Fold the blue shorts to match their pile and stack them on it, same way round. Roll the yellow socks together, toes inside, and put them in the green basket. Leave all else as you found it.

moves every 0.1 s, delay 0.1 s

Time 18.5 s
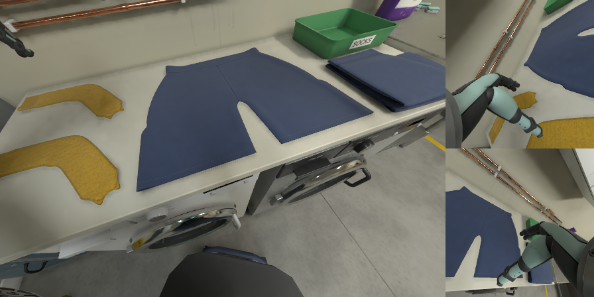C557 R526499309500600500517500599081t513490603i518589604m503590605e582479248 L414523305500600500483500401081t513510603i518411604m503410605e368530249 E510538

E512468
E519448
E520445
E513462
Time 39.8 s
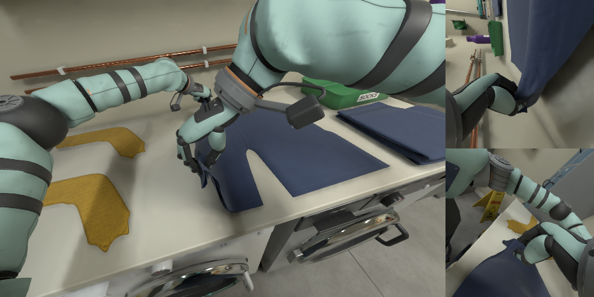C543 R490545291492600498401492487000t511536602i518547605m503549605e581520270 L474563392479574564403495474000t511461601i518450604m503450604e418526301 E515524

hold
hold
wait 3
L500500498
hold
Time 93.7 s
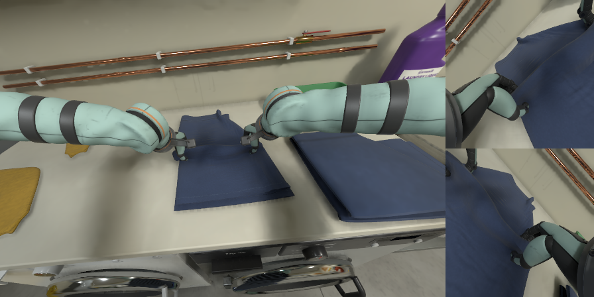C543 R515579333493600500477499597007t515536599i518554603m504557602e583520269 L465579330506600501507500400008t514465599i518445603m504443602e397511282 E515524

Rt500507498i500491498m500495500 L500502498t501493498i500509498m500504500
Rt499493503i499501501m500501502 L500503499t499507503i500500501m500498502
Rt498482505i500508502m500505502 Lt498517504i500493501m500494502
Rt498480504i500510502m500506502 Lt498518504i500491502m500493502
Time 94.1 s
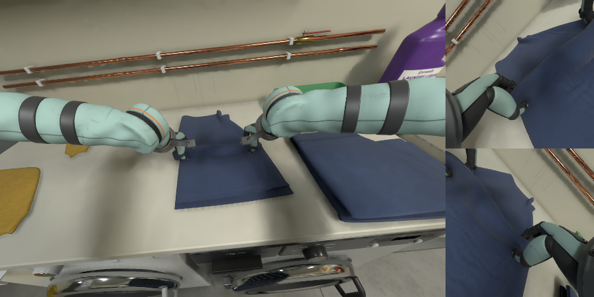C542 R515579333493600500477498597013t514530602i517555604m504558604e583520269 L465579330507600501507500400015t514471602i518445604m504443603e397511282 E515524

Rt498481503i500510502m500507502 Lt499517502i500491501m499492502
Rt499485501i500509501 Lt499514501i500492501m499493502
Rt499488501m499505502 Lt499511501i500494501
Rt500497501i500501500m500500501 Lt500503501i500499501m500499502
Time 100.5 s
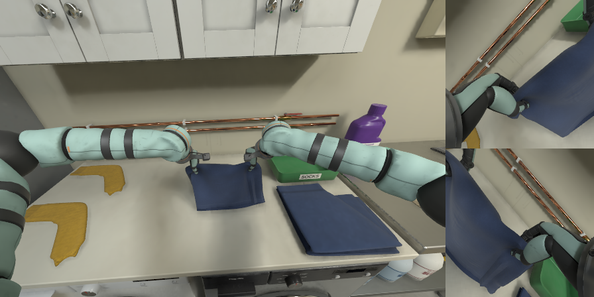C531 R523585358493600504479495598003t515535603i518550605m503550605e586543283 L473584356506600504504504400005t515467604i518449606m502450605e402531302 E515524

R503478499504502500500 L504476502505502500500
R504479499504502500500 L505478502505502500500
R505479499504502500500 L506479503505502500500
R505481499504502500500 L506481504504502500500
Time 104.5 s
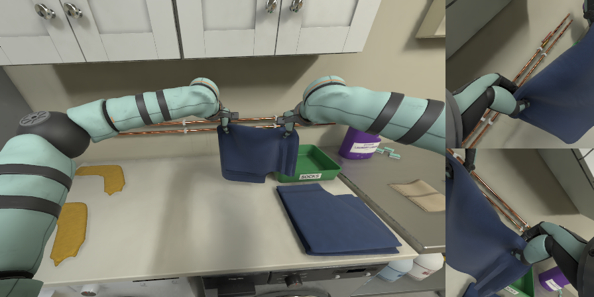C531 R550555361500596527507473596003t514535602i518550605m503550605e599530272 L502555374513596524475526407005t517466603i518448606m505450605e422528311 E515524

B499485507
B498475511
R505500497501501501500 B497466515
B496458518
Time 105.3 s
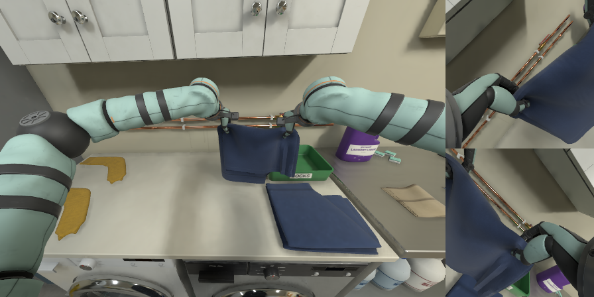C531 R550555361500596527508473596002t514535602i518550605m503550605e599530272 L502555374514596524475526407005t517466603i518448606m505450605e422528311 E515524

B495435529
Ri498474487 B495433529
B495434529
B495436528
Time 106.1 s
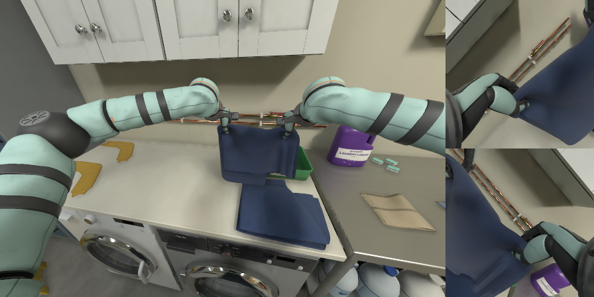C531 R550555361500596528508473596002t514535603i517551606m502550605e600530272 L502555374513596524475526407005t516466603i518448606m505450605e423528310 E515524

R497499499 B497464516
B498473512
B499482508
B499492504
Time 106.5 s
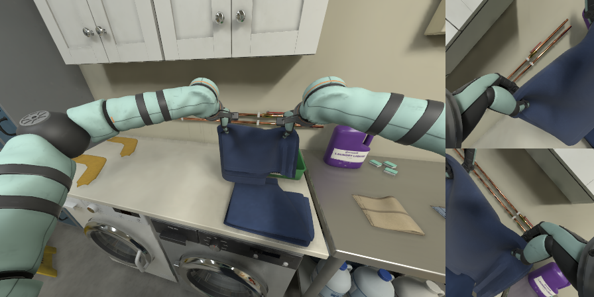C531 R550555361500596528508473596002t514535603i517551606m502550605e598530272 L502555374513596524475526407005t516466603i518448606m505450605e421528312 E515524

hold
hold
hold
hold
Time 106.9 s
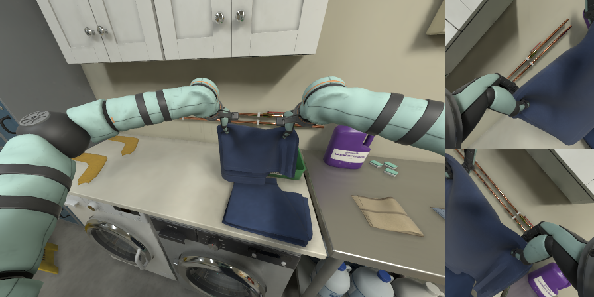C531 R550555361500596527508473596002t514535603i517551606m502550605e599530272 L502555374514596524475526407005t516466603i518448606m505450605e423528311 E515524

hold
hold
hold
hold
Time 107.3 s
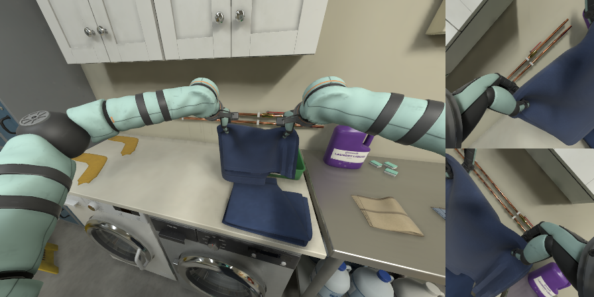C531 R550555361500596527508473596002t514535603i517551606m502550605e599530272 L502555374513596524475526407005t516466603i518448606m505450605e422528311 E515524

hold
hold
hold
hold
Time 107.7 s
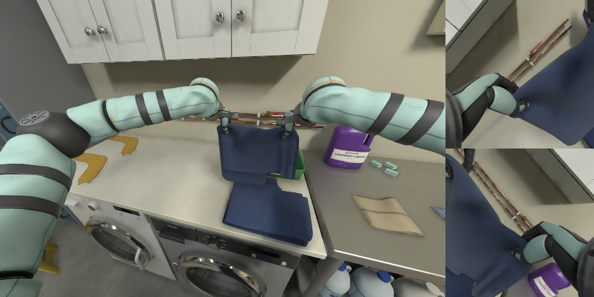C531 R550555361500596527508473596002t514535603i517551606m502550605e599530272 L502555374513596524475526407005t516466603i518448606m505450605e422528311 E515524

hold
hold
hold
hold
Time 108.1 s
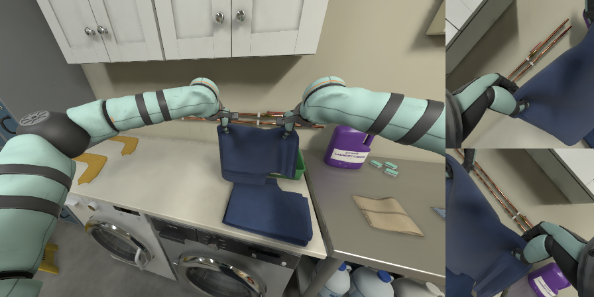C531 R550555361500596527508473596002t514535603i517551606m502550605e599530272 L502555374513596524475526407005t516466603i518448606m505450605e422528311 E515524

hold
hold
hold
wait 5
R503499500 L503499500
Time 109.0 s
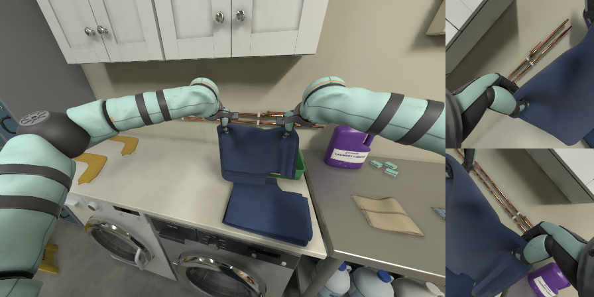C531 R550555361500596527508473596002t514535603i517551606m502550605e599530272 L502555374513596524475526407005t516466603i518448606m505450605e422528311 E515524

R506500502 L506499502
R509500503 L509500503
R511500505 L511500504
R513500506 L513499506
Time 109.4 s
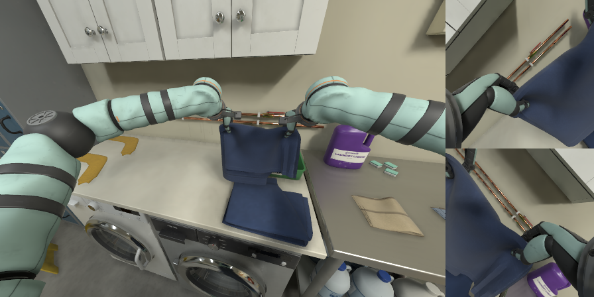C531 R553555362500596527508473596002t514535603i517551606m502550605e599531272 L505555375513596524475526407005t516466603i518448606m505450605e426528312 E515524

R514500507 L514499507
R516500508 L515500508
R516500508 L515500509
R515500509 L514500509
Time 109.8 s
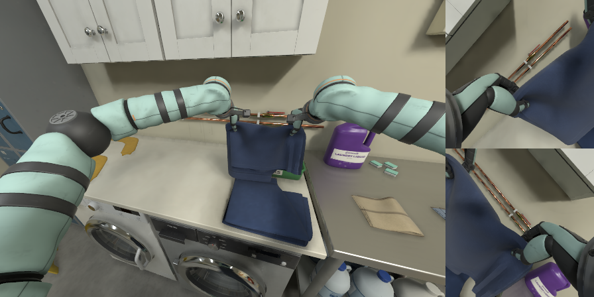C531 R560555366500596527508473596002t514535603i517551606m502550605e600533272 L511555379513596523475526407005t516466603i518448606m505450605e434529314 E515524

R513500509 L513501508
R511501509 L511501509
R509501508 L509501509
R508502508 L508502508
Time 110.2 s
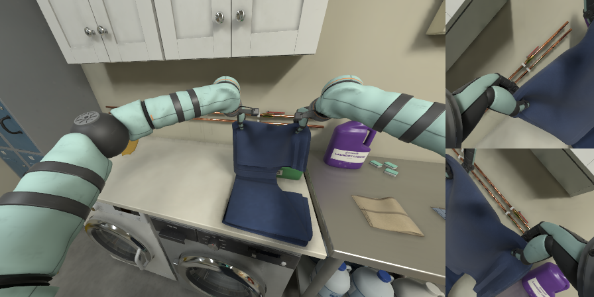C531 R566556372500596527508473596002t514535603i517551606m502550605e599535273 L518556385513596523475526407005t516466603i518448606m505450605e441531316 E515524

R507504509 L507504508
R506509509 L506509509
R505515508 L505514509
R503515504501500500500 L502515505501500500500
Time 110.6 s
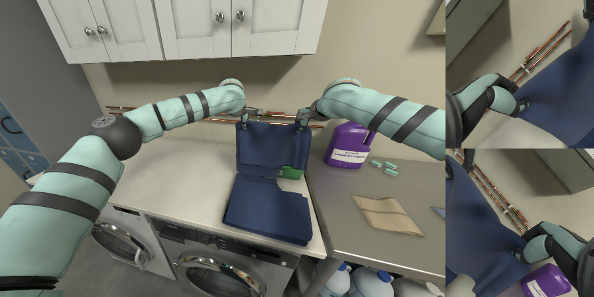C531 R569559376500596527508473596002t514535603i517551606m502550605e598538275 L520559389513596524475526407005t516466603i518448606m505450605e447534316 E515524

R500512499502500500500 L500513498502500500500
R497510490503500499500 L498510490503500499500
R496508483503500499500 L496508484503500498500
R495508480503500499500 L494507480503500499500
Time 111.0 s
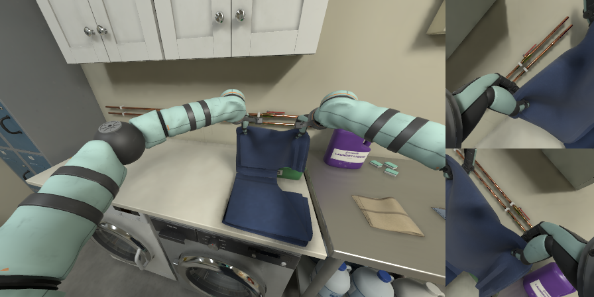C531 R568565373501595531508469595002t514535603i517551606m502550605e602540273 L520565386514595527475530408005t516466603i518448606m505450605e442536317 E515524

R495508480504500499500 L494508479504500499500e483499499
R495509482505500499500 L495509481505500499500e486499499
R496510483505500499500e512503490 L496510483505500499500
R496510484505500498500 L496510485505500498500
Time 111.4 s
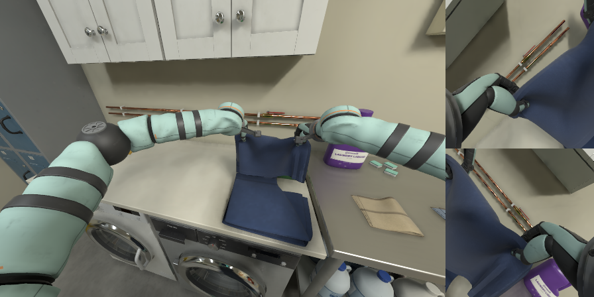C531 R566569366502593537508463593002t514535603i517551606m502550605e608542268 L518569379516593533476536410005t516466603i518448606m505450605e435536317 E515524

R495511484506500498500 L495510485506500498500
R496512484506500499500 L495511484506500499500
R496511485506500499500 L496511485506500498500
R497510486505500498500m502488494 L496511487506500498500
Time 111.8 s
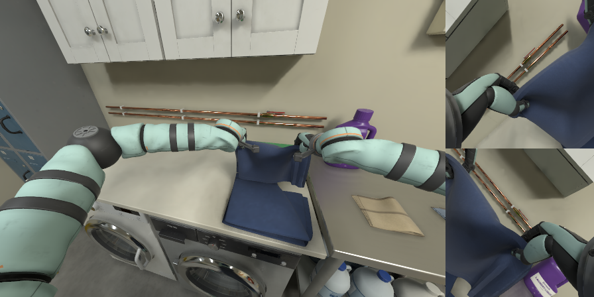C531 R565573360505589545507454589002t514536603i517551606m502550605e613546264 L517574373518589541477544413005t516466603i518448606m505450605e430539316 E515524

R496509488504500498500 L497510488505500499500
R497508490504500499500 L497508489504500499500
R498507491504500499500 L497507491504500499500
R498506492 L498506493
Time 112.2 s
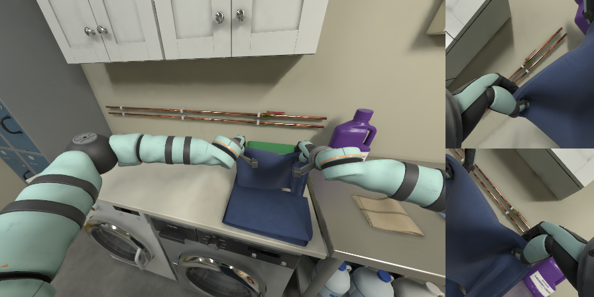C531 R564577356507585551506448585002t515536603i517551606m504550605e615550262 L515578369520586548478551417005t516466603i518448606m505450605e428543317 E515524

R498504494502500500500 L498504494502500500500
L499502496
hold
R500500499
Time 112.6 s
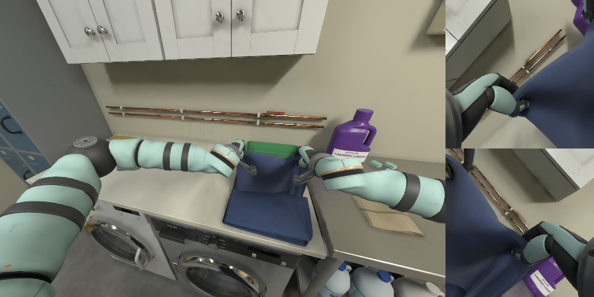C531 R563579354507584553506446584002t515536603i517551606m504550605e615551262 L515579367520584550478553418005t516466603i518448606m505450605e427544317 E515524

hold
hold
hold
hold
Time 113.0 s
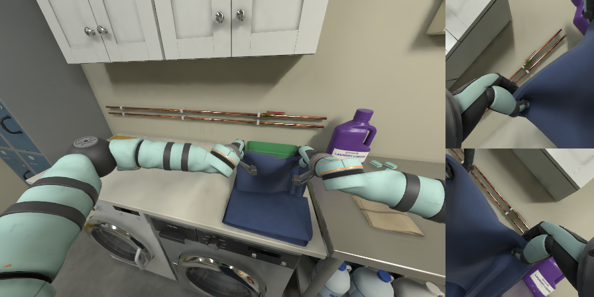C531 R563579354507584553506446584002t515536603i517551606m504550605e615551262 L515579367520584550478553418005t516466603i518448606m505450605e427544317 E515524

hold
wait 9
R500502498501500499500 L499502499501500499500
R499504498503500499500 L499504498503500499500
R499506497504500499500 L499506497504500499500
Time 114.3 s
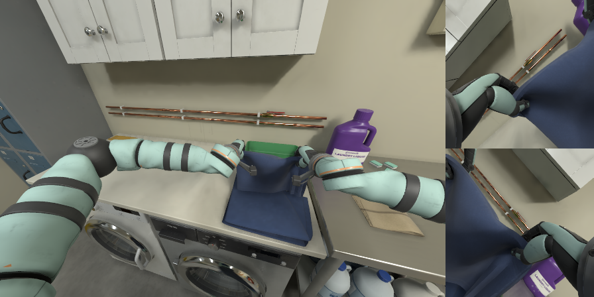C531 R563580354507584554505445584002t515536603i517551606m504550605e615552262 L515580367521584550478554419005t516466603i518448606m505450605e427545317 E515524

R499508495504500498500 L499508496505500498500
R499509493505500498500 L499509494505500498500
R498509491504500499500 L498509492504500499500e499506500
R497508488503499499500 L497509488503500499500e498505500
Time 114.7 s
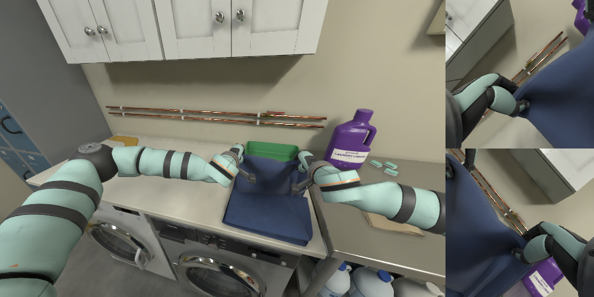C531 R563583352509580560504440580002t515536602i517551606m504550605e616557260 L515583366522580556479560423005t516466603i518448606m505450605e426549317 E515524

R496508485502500499500 L496508484502500499500
R496509483502500499500e502507496 L495508483502500500500
R496508483e503505495 L495508483502500500500
R495509484502500500500e502508496 L496509483502500499500
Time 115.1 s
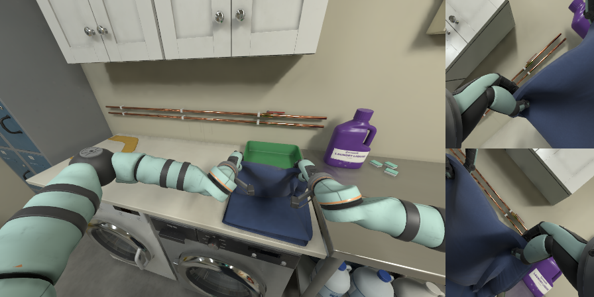C531 R561587346510578562502437578002t515536602i517551606m504550605e618560258 L513587360523578558480563425005t516466603i518448606m505450605e425552317 E515524

R496511485503500500500e502510496 L496511485502500499500
R496511486503500499500 L496511487503500499500
R496512487502500499500 L496512486503500499500
R496512487502500499500 L497511486503500499500
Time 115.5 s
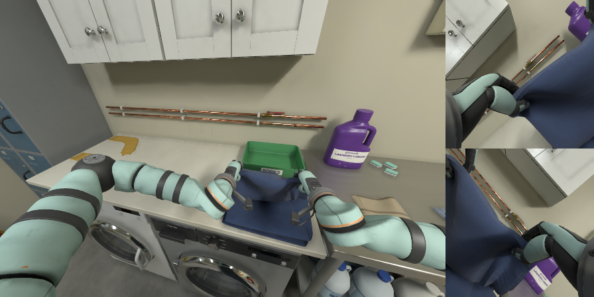C531 R560592340510575565502434575002t515536602i517551606m504550605e619565256 L511592353524575561481566427004t516466603i518448606m505450605e423558316 E515524

R496512487503500499500 L497512488503499500500
R497512488503500499500 L497513489503499500500
R498511490502500499500 L497511490503500499500e500509499
R498508493502500500500 L497508492
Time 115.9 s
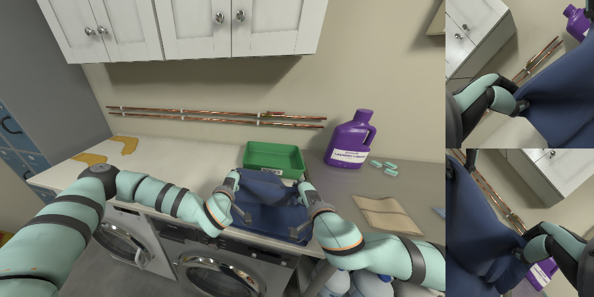C531 R558597335511573568501432573002t515536602i517551606m504550605e619570254 L510597349524573564481569430004t516466603i518448606m505450605e424563316 E515524

R498506495502500500500 L498506494501500500500
Ri499473486
R500501498 L500501499
hold
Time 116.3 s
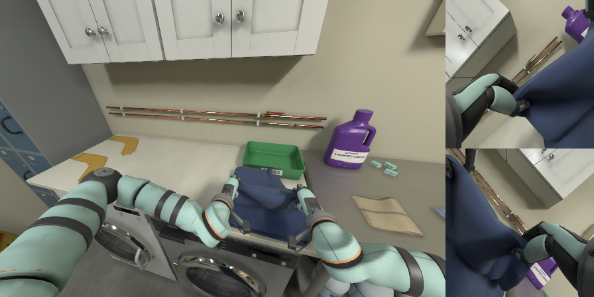C531 R558599334511571569501430572002t515536602i518551606m505550605e619572254 L510600347525572565482570431004t516466603i518448606m505450605e424565316 E515524

hold
hold
R499502497 L498502496501500499500
R499505494502500500500 L497505494502500499500
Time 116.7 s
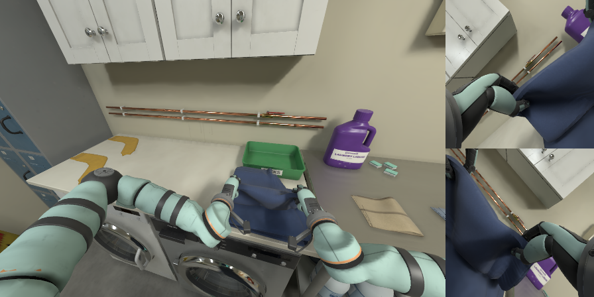C531 R558600333511571569501430572002t515536602i518551606m505550605e619572254 L509600347525571566482570431004t516466603i518448606m505450605e423566316 E515524

R498508491503500499500 L497508491503500499500
R498511489503501499500e499509498 L497510489504500499500
R497512488503501499500 L496511489504500499500
R497512488504500499500 L495512489503500500500
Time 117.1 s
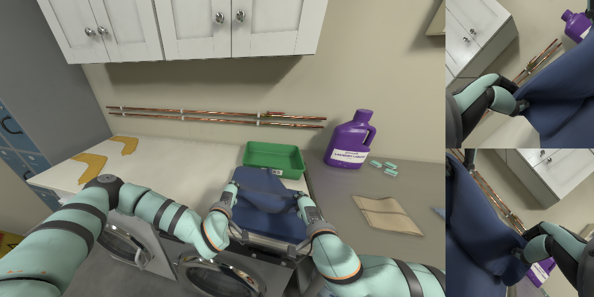C531 R557604329513568572501427569002t515536602i518551606m505550605e619577252 L508604343526568569483574435004t516466603i518448606m505450605e423571315 E515524

R498512488504500499500 L495512489503500499500
R498512489503500500500 L496512489504500499500e501512497
R498513489504500499500 L496513489504500499500e502512497
R498513489504500499500 L496513489504500499500e501514496
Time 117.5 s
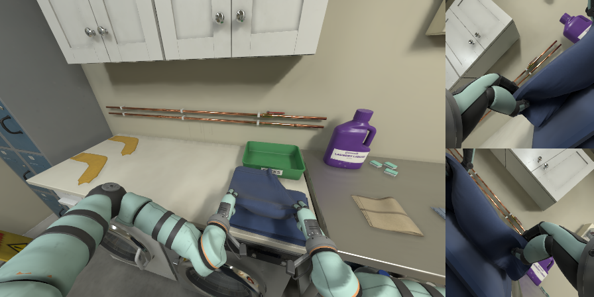C531 R556610324513563577499423564002t515536602i518551606m505551606e618583249 L506610338527563573484577439004t516466603i518448606m505450605e423577313 E515524

R498513490504500499500 L496513490504500499500
R498512490504500499500 L496512491504500499500
R499510492503500499500 L497510492504500499500
R499507494502501499500 L498508494
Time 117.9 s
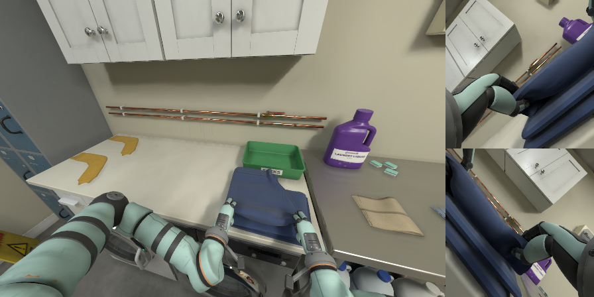C531 R555614321514559579498420560002t515536602i518551606m505551606e617588247 L505614334528559576484581443004t516466603i518448606m505450605e423583311 E515524

R499504496
L498502499501499500500
hold
L499500500500500500500
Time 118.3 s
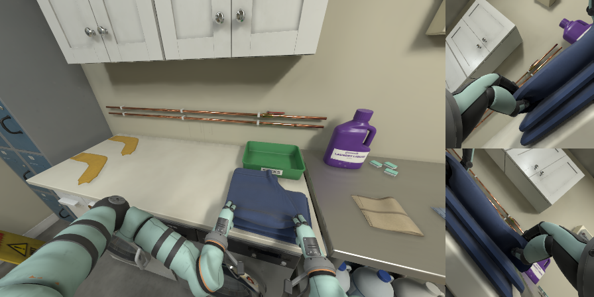C531 R555615320515559580499420559002t515536602i518551606m505551606e617589247 L505615334528558577485581444004t516466603i518448606m505450605e423585311 E515524

hold
hold
hold
R502500499t503529483i498474487 L500500498t502469482i498526487m499513494
R503500498500499500500t502527485i498475488m499488494 L502501498t501471483i498525488
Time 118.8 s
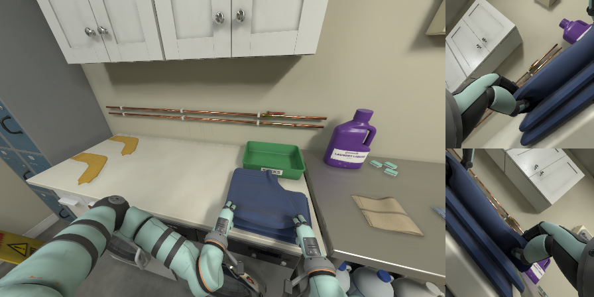C531 R555615320515559580498420559002t515536602i518551606m505551606e617589246 L505615333528558576485581444004t516466603i518448606m504450605e423585311 E515524

R502500497t501520490i499480491m499490495 L502501498t500478489i498520491m499510495
R502500497501500500500t499505498i499491497m499496498 L501500498500499501500t498494497i500510496m500504498
Rt498493501i501499499m500500499 Lt498505501i501502499m501500500
R501500499t498492502i504500500 Lt498506501m501499500
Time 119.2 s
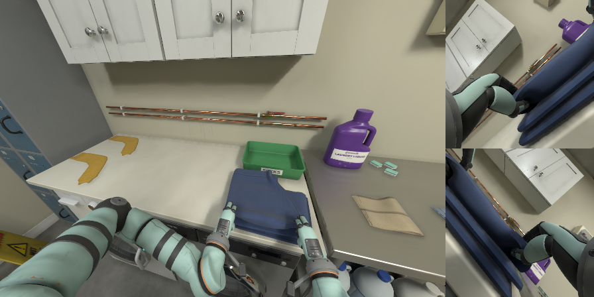C531 R556615319514558580498419559007t515531604i517551605m503550605e618588245 L506615333527558577484581444009t515470604i517448606m503449606e424586310 E515524

Rt497493501i502500499m500501500 Lt497505501i502501500
Rt498493501i501502500m500503500 Lt497505500i502500499m501498499
Rt498494500i501502500 Lt498504500i501499499m501498499
Lm501498499
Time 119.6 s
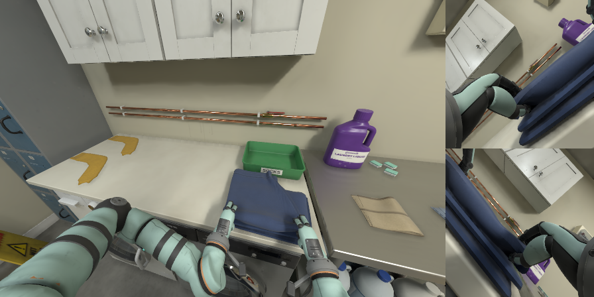C531 R556615319514558580498419559016t512524605i518552605m503553605e618588245 L506615333527558577485581444016t512476605i519448605m504447605e424586310 E515524

Rt500500499i500501500 Li500499500m500499500
Rt501500500i499503500m500502500 Lt499503499i500497500m499497500
R500499499 L500499499t500503500m499498501
Rt501498500i499504500m500503500 Lt500504500i500496500m500497500
R499499499i500503500m500503500 L499499499t500504500i499497500m500497500
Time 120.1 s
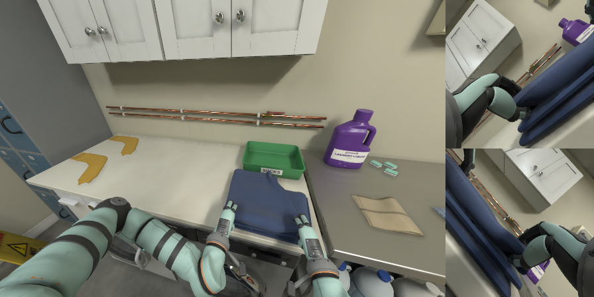C531 R556615319514558580498419559021t513522605i517556605m503556605e618588245 L506615333527558577485581444023t512479604i518443605m504444605e424586310 E515524

Lt500504500m500498500
Rt500499500 Lt500503500
R500500499t500498500i500502500m500503500 L500500499t500505500i500498500m500497500
Rt500497500i500502500
R500499499i500502500
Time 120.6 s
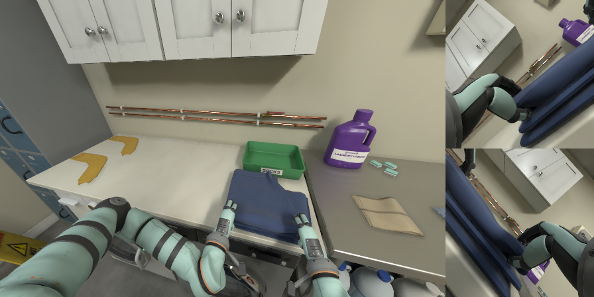C531 R556615319514558580498419559026t513520604i518559605m503559605e618588245 L506615333527558577485581444028t512481604i518441605m504441605e424585310 E515524

hold
Rt500498500i500503500m500502500 L500500499t501507500i500497500m500498500
Rt500498500m500503500 Lt501507501m500498500
Rt500498500 L499500499t501507501
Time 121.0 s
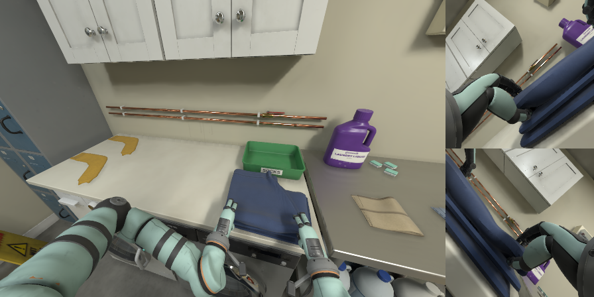C531 R556614319514558580498419559031t513518604i518562605m503561605e618588245 L506615333527558577485581444032t512483604i518439605m504439605e424585310 E515524

L499500499t501507501
Rt500497500i500502500m500502500 Lt501508501i500498500m500498500
R499499499
R499499498t500497500i500502500m500502500 L499501497t500509500i500498500m500497500
R499500495e501498501 L499501495t500509500
